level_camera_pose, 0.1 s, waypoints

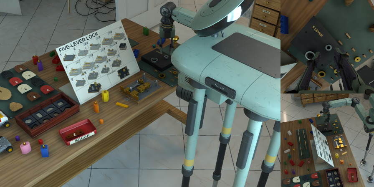R 144 1069 1727, 0 100 -1, 100 0 0, 41. Base. Camera 1960, 0 63 78, 100 0 0
R536767682500600499600500500041 B500500500

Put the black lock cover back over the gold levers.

R537777685500600500600500504041
